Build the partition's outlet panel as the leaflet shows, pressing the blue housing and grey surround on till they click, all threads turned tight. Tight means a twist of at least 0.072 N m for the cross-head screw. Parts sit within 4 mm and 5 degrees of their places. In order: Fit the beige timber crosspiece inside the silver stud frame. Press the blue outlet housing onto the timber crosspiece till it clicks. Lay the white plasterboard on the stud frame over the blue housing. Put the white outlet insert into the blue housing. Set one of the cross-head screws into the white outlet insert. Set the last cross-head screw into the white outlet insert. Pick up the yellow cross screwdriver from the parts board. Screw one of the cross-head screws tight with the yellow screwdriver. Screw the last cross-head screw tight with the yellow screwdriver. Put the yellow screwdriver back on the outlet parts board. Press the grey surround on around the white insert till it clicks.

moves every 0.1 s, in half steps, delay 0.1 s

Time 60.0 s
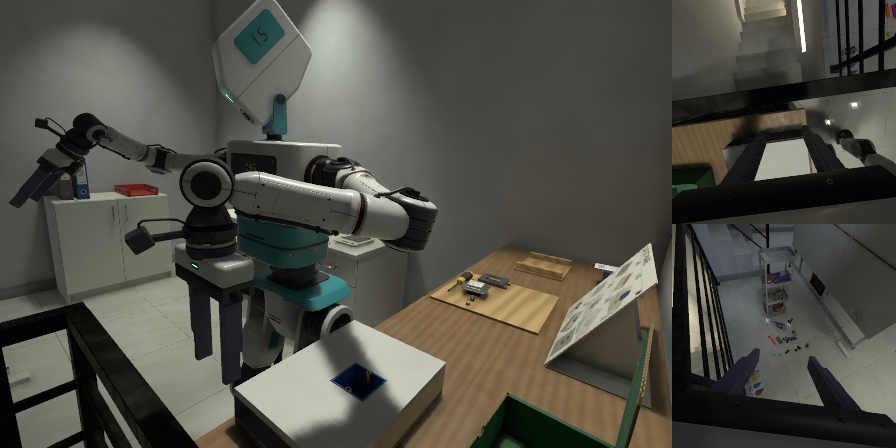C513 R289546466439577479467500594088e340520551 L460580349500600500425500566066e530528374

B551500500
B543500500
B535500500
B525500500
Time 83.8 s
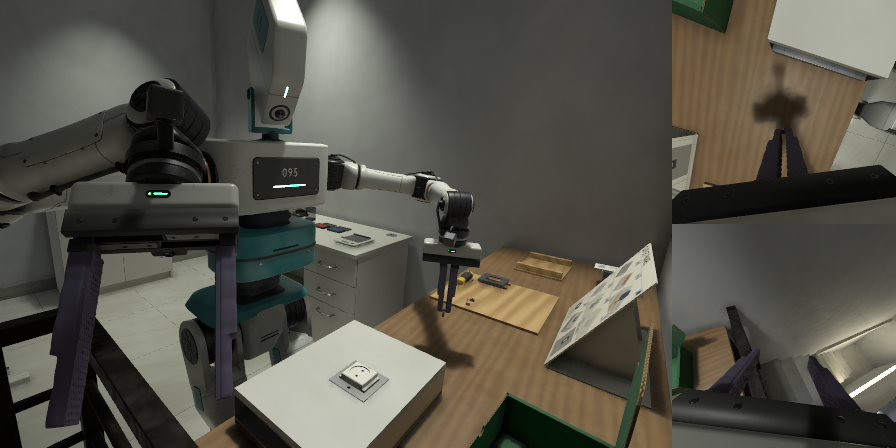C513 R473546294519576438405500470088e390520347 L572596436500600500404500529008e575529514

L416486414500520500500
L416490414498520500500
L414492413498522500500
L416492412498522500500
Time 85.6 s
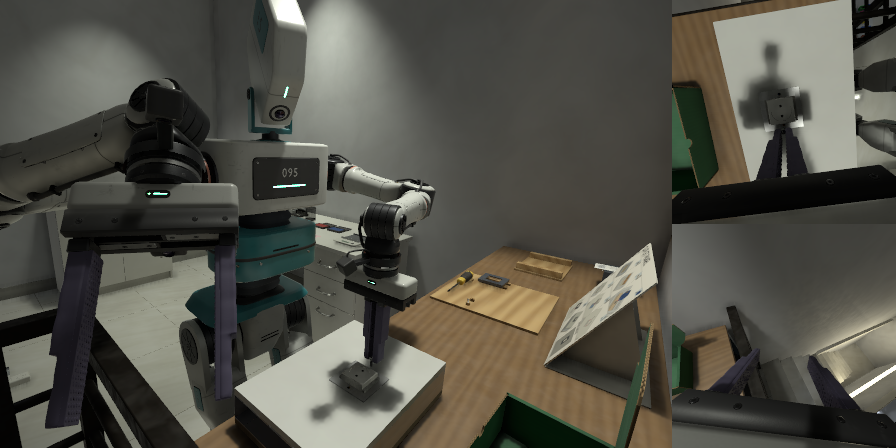C513 R473546294519576439405500470088e390520347 L525598388500600500425500566008e554530457

L497506497
L497506497
L499506498
L500506500
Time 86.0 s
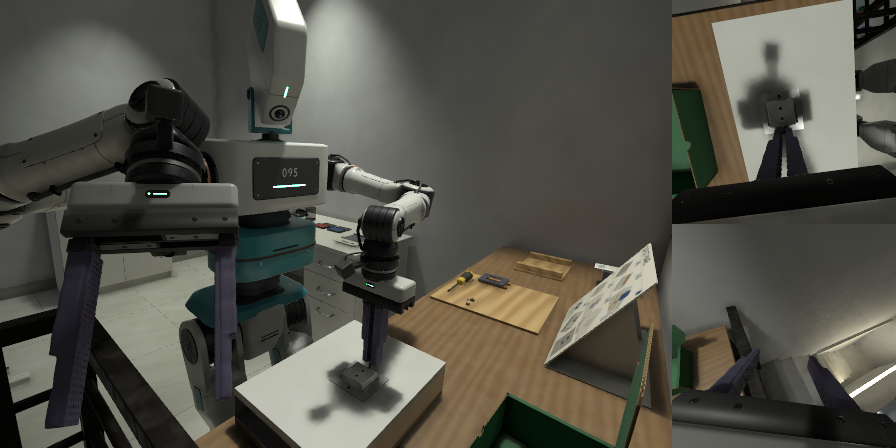C513 R473546294519576439405500470088e390520347 L524599387500600500425500566008e553531456

L500506500
L500506500
L500506500
L500506500
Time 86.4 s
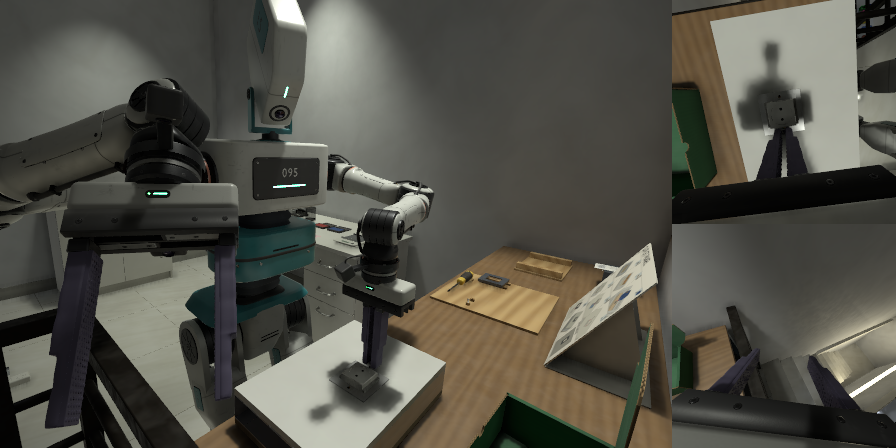C513 R473546294519576439405500470088e390520347 L524600387500600500425500566008e553532456

L500504500
L500504500
hold
hold
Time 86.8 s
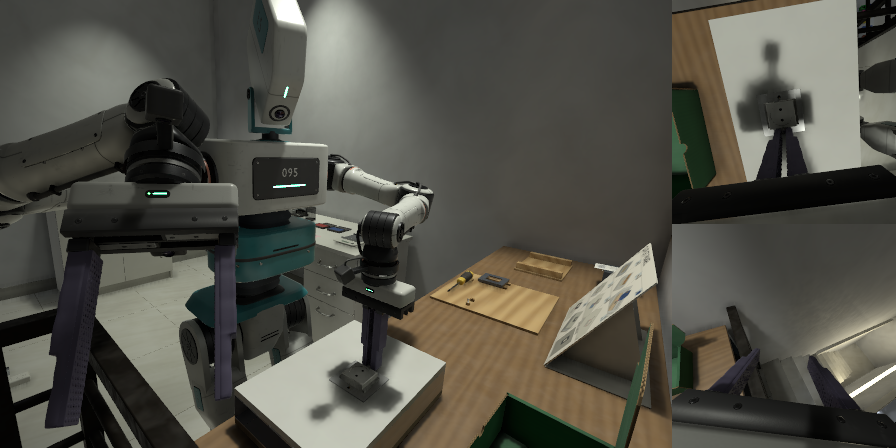C513 R473546294519576439405500470088e390520347 L524601387500600500425500566008e553532456

hold
L500504500
L500508500
L500510500
L500510500
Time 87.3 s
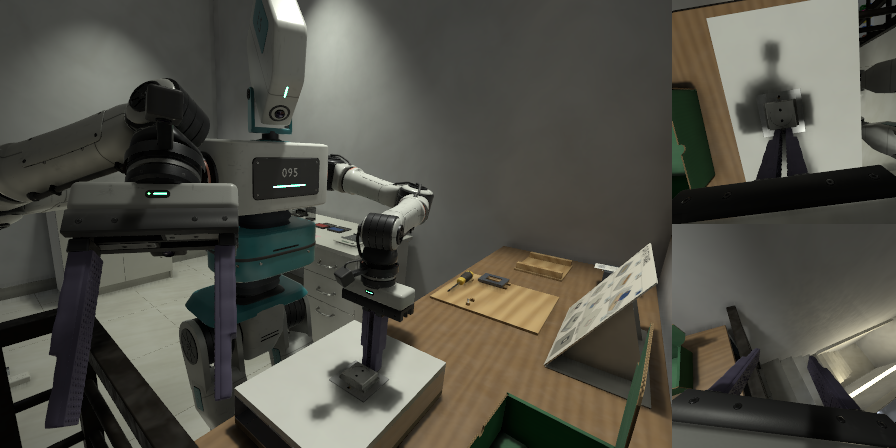C513 R473546294519576439405500470088e390520347 L524603387500600500425500566008e553533456

hold
hold
hold
hold
L502500500500500502511
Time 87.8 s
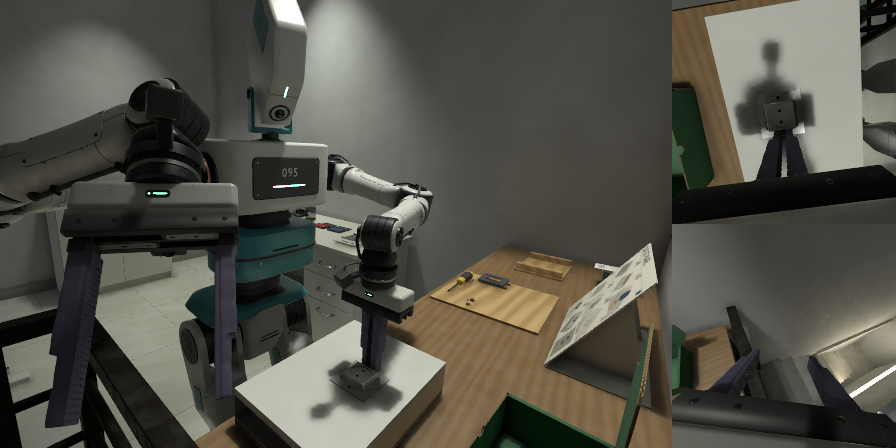C513 R473546294519576438405500470088e390520347 L524603387500600500425500566008e553533456

hold
hold
hold
hold
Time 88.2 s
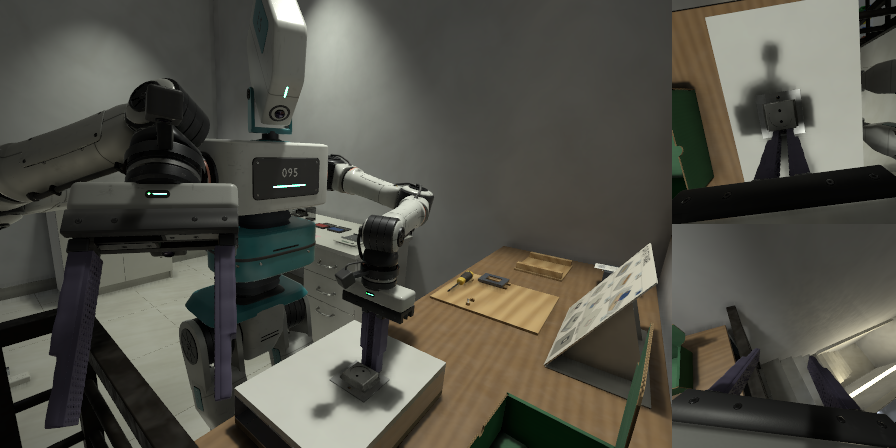C513 R473546294519576439405500470088e390520347 L524603387499600500425500566019e553533457

hold
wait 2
L500472500500500500503
L505448505
L529450534500498500500
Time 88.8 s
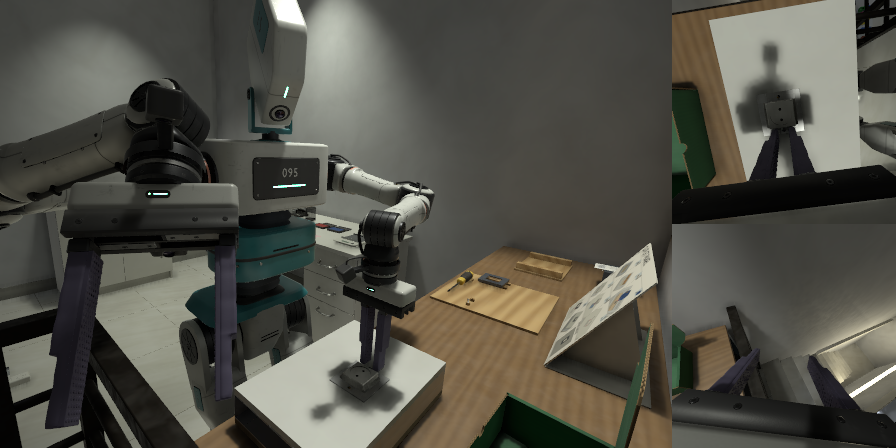C513 R473546294519576439405500470088e390520347 L524599387499600500425500566019e553532457

L558468567500496500500
L574490586500494500500
L576506593502494500500
L578514593502494500500
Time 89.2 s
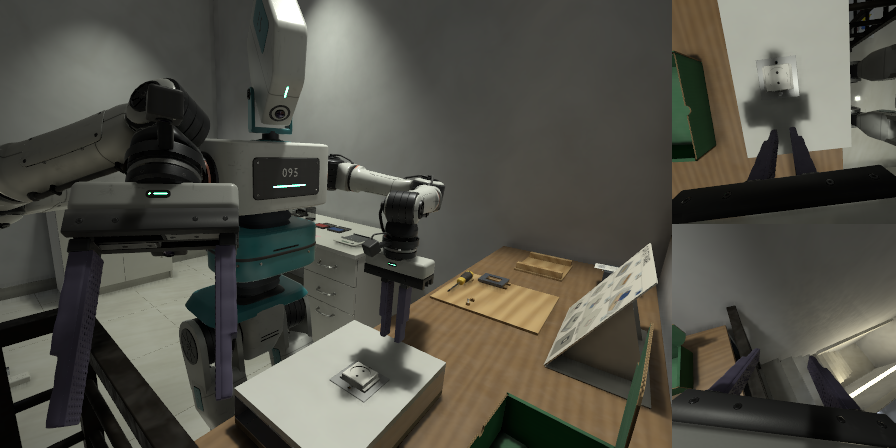C513 R473546294519576439405500470088e390520347 L537594402500600499422501563022e564529470

L578516593502494500500
L580516593502494500500
L581516592502494500500
L581518592502494500500
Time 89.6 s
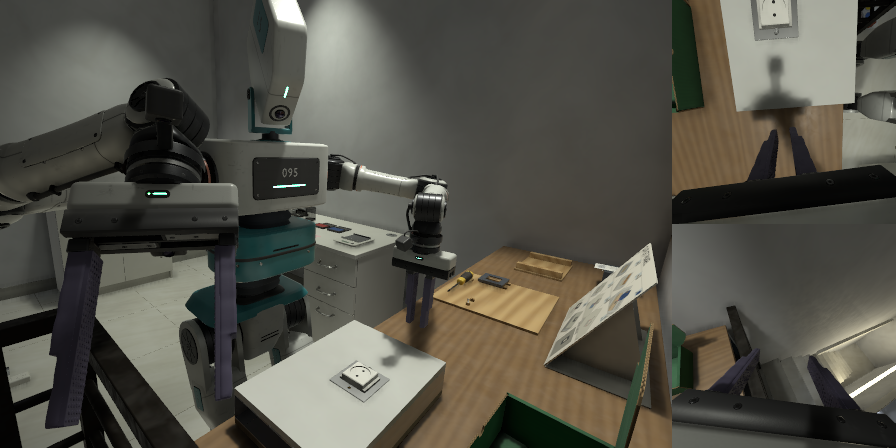C513 R473546294519576439405500470088e390520347 L555597423500600499420500559022e573530493

L581518590502492500500
L582516586502492500500
L584518586502492500500
L584516588502492499500
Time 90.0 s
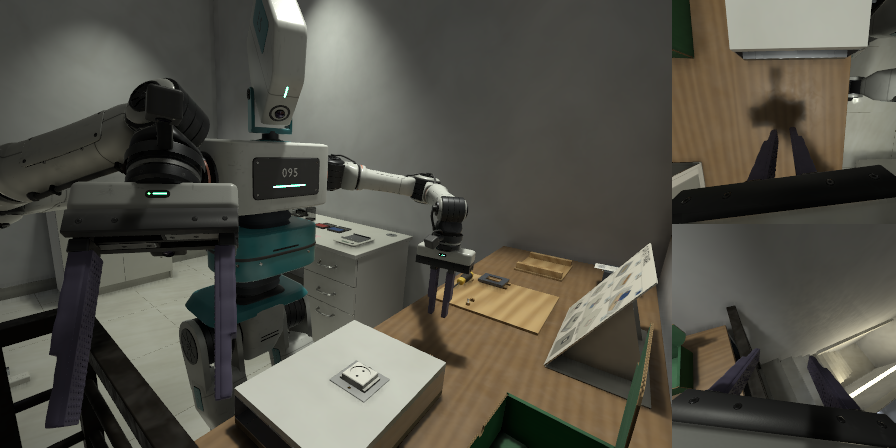C513 R473546294519576439405500470088e390520347 L573601442499600500416500555022e574530515

L579514591500490498500
L576512594500490500500e482484574
L575512596500490500500
L573510598500490498500
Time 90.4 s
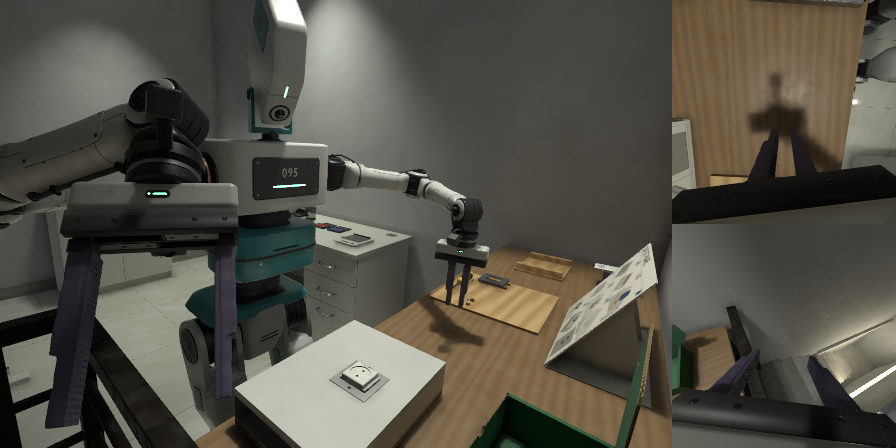C513 R473546294519576439405500470088e390520347 L591604463499600500413500549022e571528533

L569512599502490499500
L569512599500488500500
L567514596500488500500
L556518582500490498500
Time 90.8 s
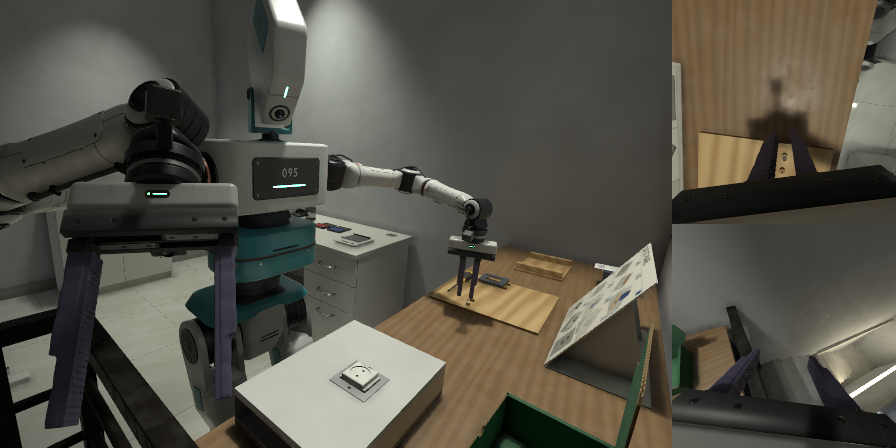C513 R473546294519576439405500470088e390520347 L607607485499600499409499541022e566526546

L541524559500492498500
L523524534
L509518513
L503510503
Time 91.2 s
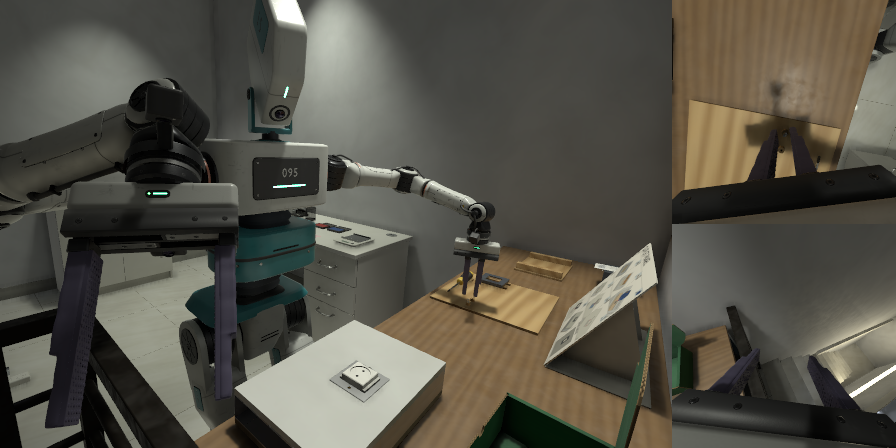C513 R473546294519576439405500470088e390520347 L614612496500600499407500537022e564527549

hold
hold
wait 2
L498510500
L498520501
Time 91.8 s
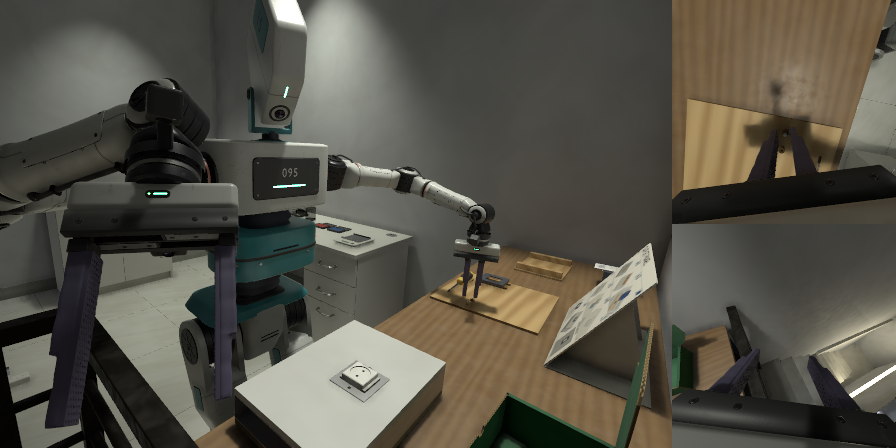C513 R473546294519576439405500470088e390520347 L615612497500600500407500537022e564527549

L498520501502500500500
L498514500
L500508498
L500506500
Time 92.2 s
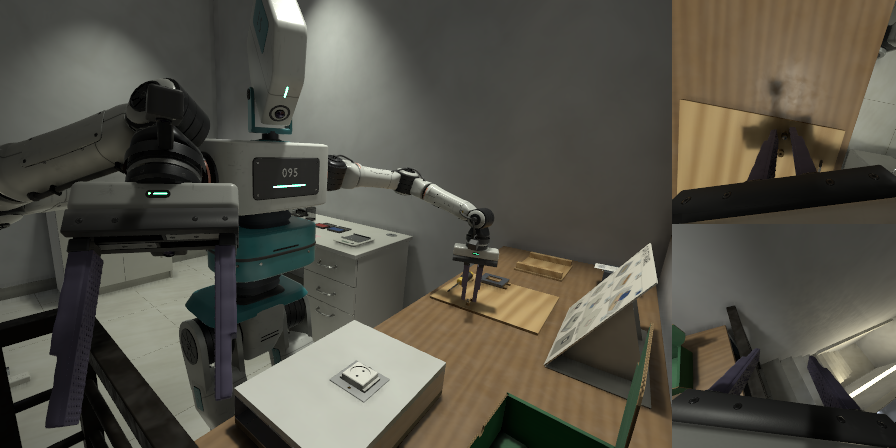C513 R473546294519576439405500470088e390520347 L614616497500600501407500537022e564528548

L500504500
L500502500
L500502500500500500478
hold
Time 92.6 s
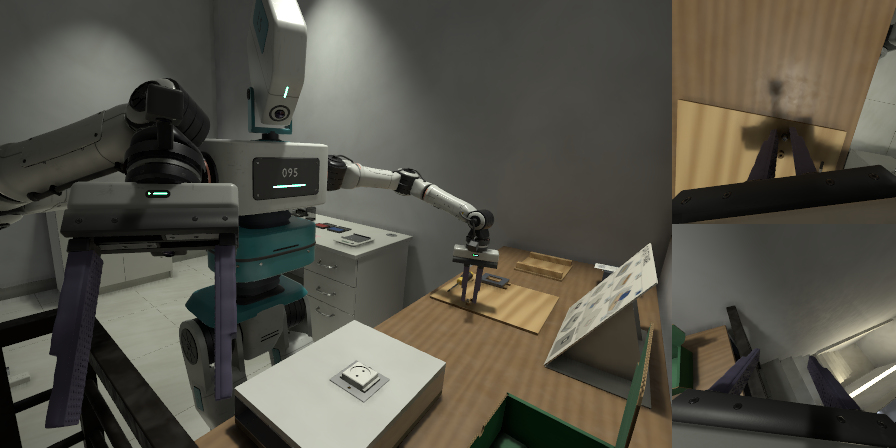C513 R473546294519576439405500470088e390520347 L614617497500600500407500537022e564528548

hold
hold
hold
hold
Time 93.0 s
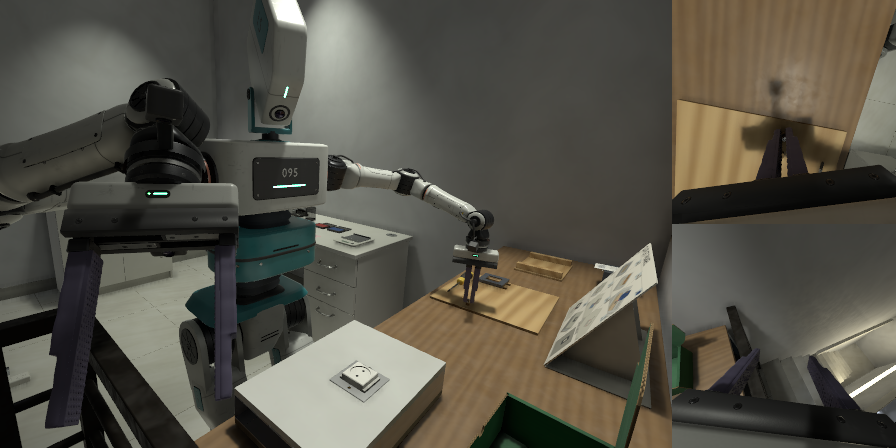C513 R473546294519576439405500470088e390520347 L614617497500600500407500537008e564528548

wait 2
L500472500
L495448495
L474444463500502500500
L451454431500504502500
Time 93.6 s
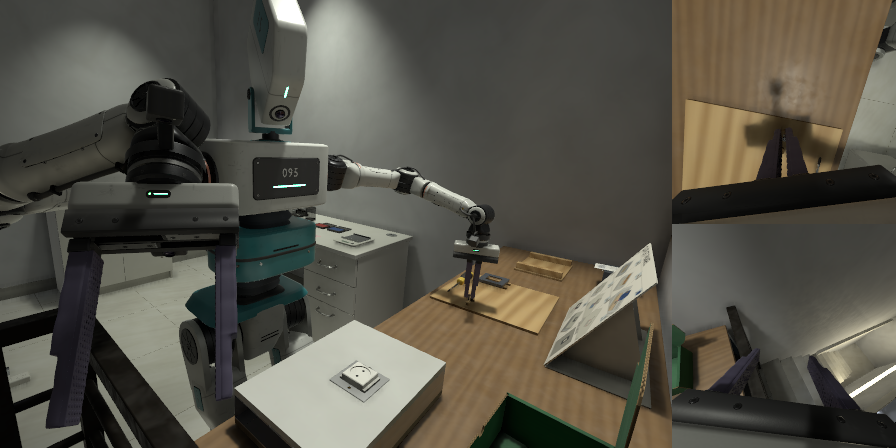C513 R473546294519576439405500470088e390520347 L614611496500600500407500537008e564527549

L437470411500504502500e517494471
L433486404500504500500
L429494403500506500500
L427496402500506502500
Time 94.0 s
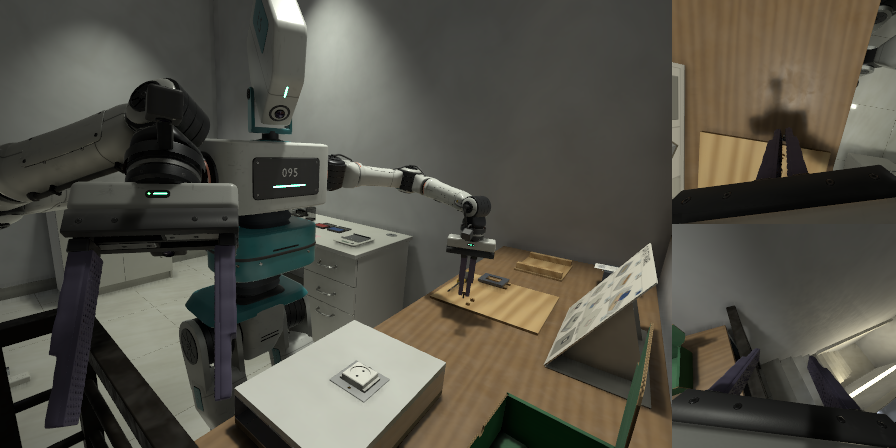C513 R473546294519576438405500470088e390520347 L601604478500600500408500540008e567526544

L429492403500506502500
L429490403500506500500
L426486404500506500500
L426482406498508501500
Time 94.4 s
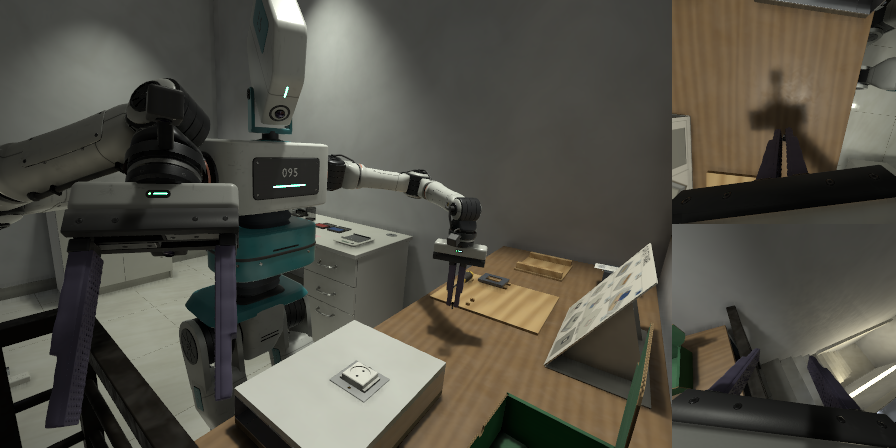C513 R473546294519576438405500470088e390520347 L585603456500600501410500544008e572529530

L425474410498508501500e511496418
L422468415500508500500
L420470415500508500500
L420474413500508502500
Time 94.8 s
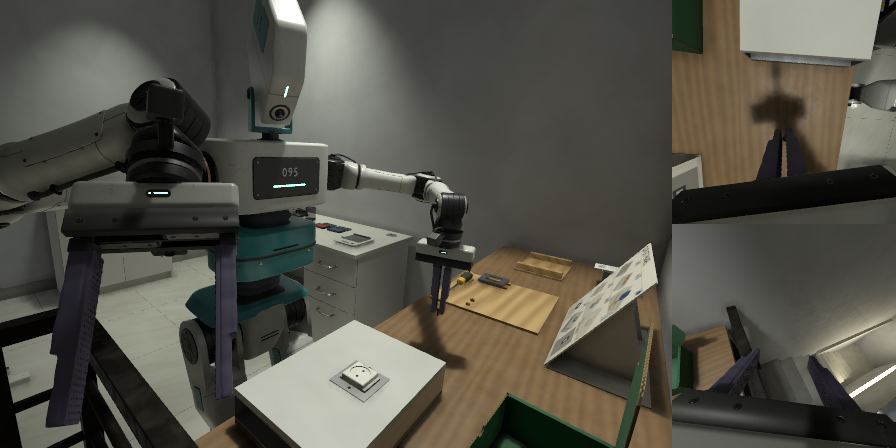C513 R473546294519576438405500470088e390520347 L568597436500600501413500549008e575528511

L420480413500508502500
L421484411498508500500
L419486408498508500500
L421488409498508500500
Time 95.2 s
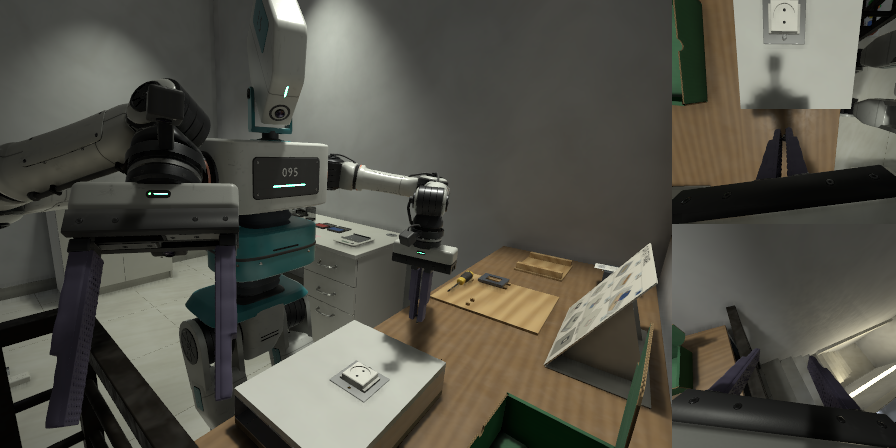C513 R473546294519576438405500470088e390520347 L550592417500600501416499554008e572528488

L421490411498510500500
L421490409498510500500
L421494409498510500500
L423500411498510501500
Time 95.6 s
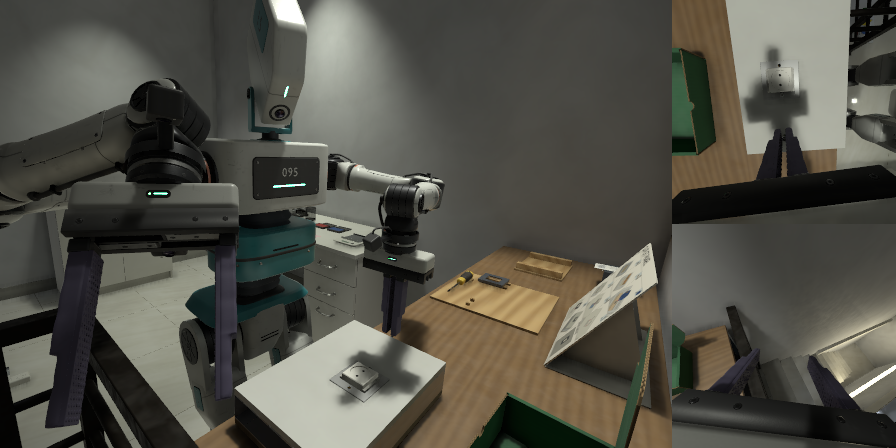C513 R473546294519576438405500470088e390520347 L532590396500600501420499560008e561527465

L438512425498510501500
L455520446498508500500
L475522469
L491518487
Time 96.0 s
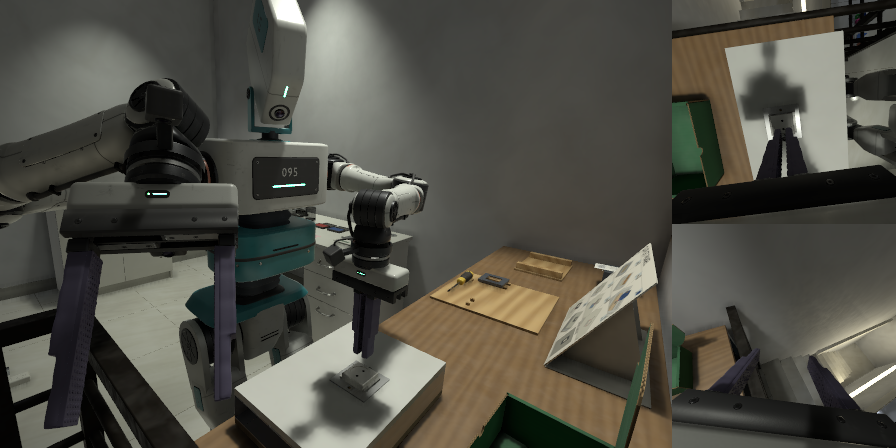C513 R472546294519576438405500470088e390520347 L518592380500600501424499565008e546527449

L500512498
L502504500
hold
hold
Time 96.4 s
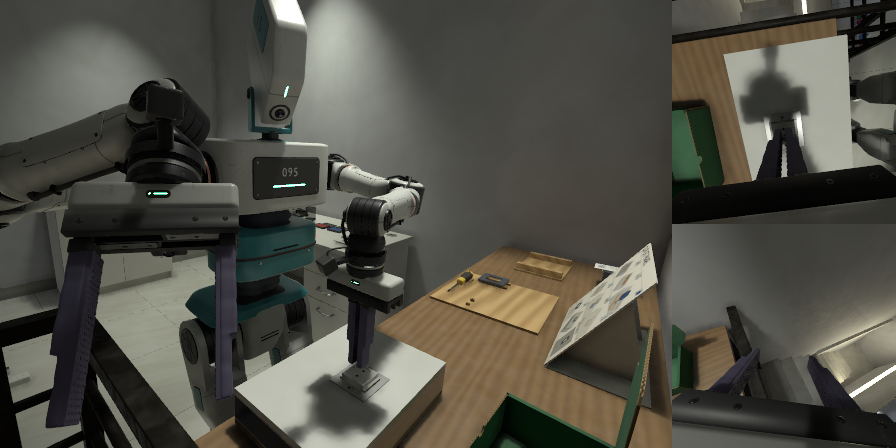C513 R473546294519576439405500470088e390520347 L517594379500600500425500566008e545528448

hold
L490502489
L481502477
L478502472
L479504474
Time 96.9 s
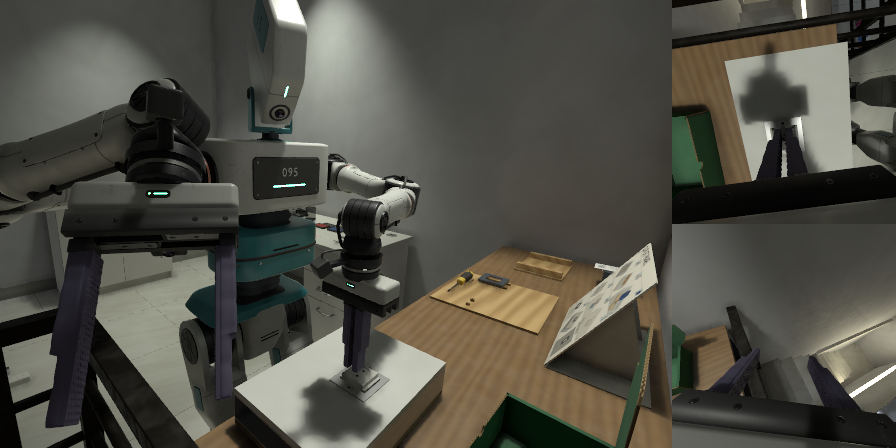C513 R472546294519576439405500470088e390520347 L514595375499600501425499566008e542528446

L487510485
L497518495498500500500
L500518500
L500514500
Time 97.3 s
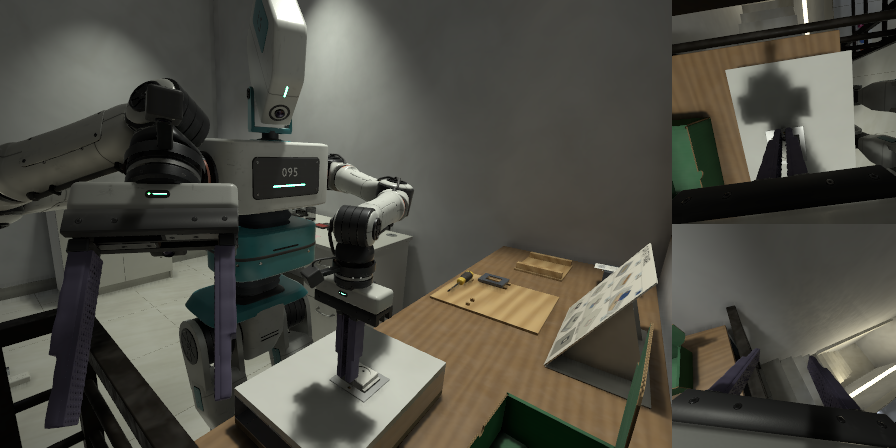C513 R473546294519576439405500470088e390520347 L512598373500600500425500566008e537529443

L500508500
L500506500
hold
hold
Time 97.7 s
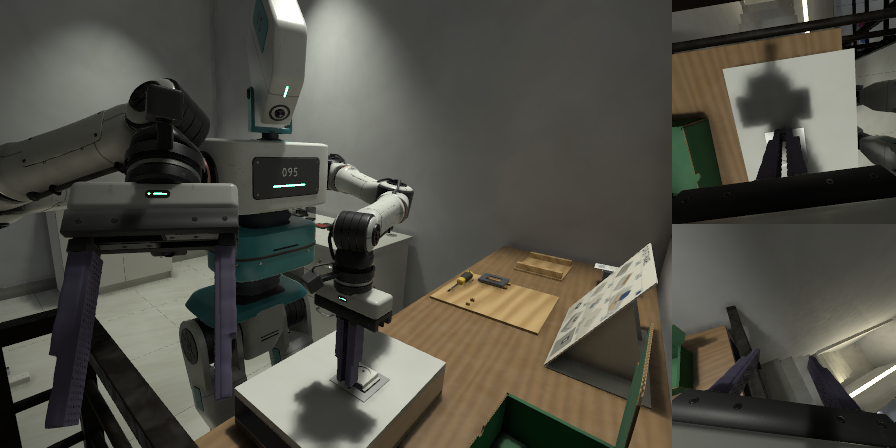C513 R473546294519576439405500470088e390520347 L512599373500600500425500566008e537530443

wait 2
L500502500
L500504500
L500506500
L500506500
L498506500
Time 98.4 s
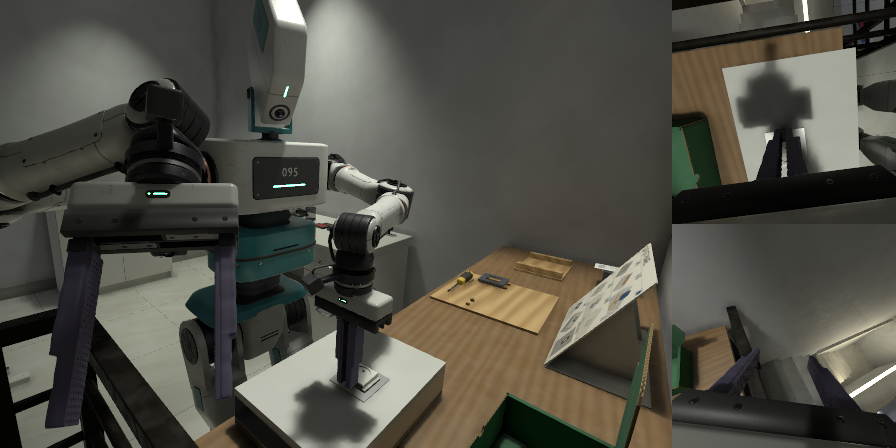C513 R473546294519576439405500470088e390520347 L512600373500600500424500566008e537530443

L498506500
L500504500
hold
hold
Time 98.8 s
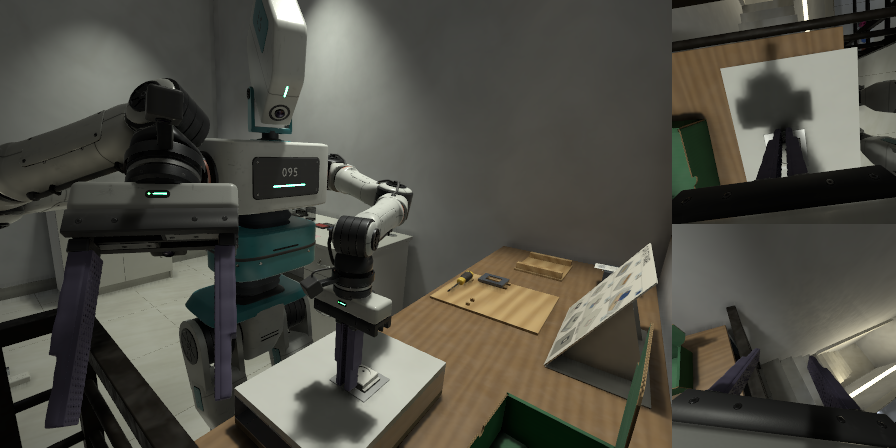C513 R473546294519576439405500470088e390520347 L512601373500600500425500566008e537531443

L500506500
L500510500
L500510500
L500508500
L502506500
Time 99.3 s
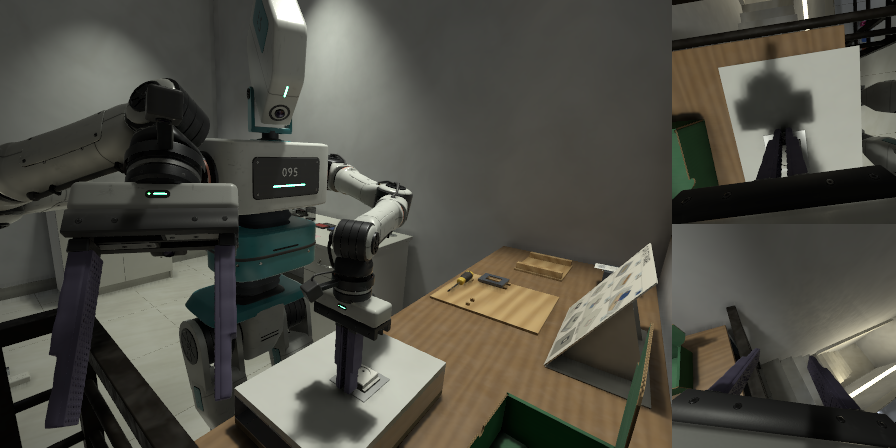C513 R473546294519576439405500470088e390520347 L512603373500600500425500566008e537532443

hold
hold
L502500500
L502500500500500500511
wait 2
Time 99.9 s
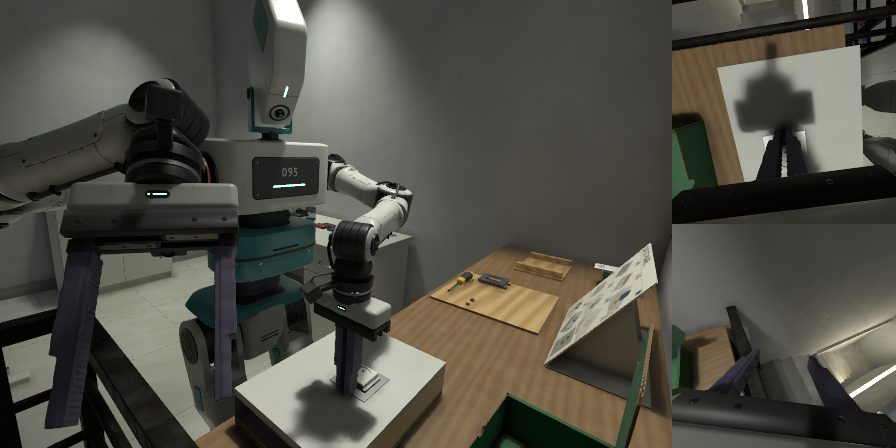C513 R472546294519576439405500470088e390520347 L511603373500600500425500566008e537532444

hold
hold
hold
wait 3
L500474500500500500531
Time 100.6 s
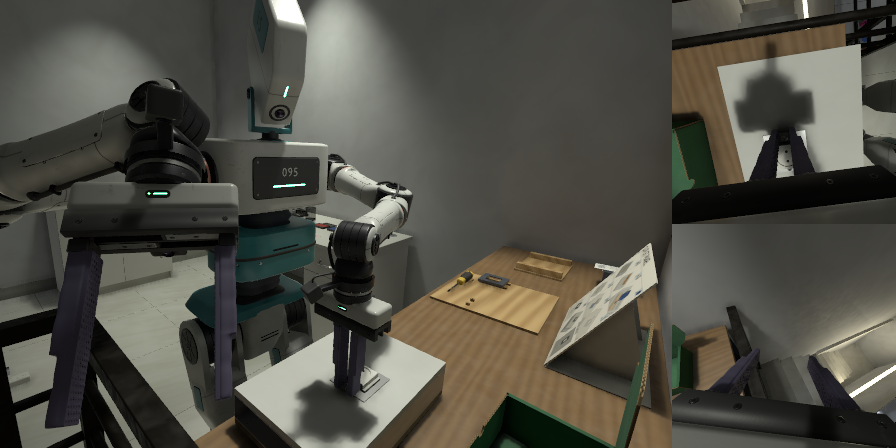C513 R473546294519576439405500470088e390520347 L512603373500600500425500566019e537532444

L503448503500494500500
L526448527495474503500
L553464554490456506500
L571482573488448507500
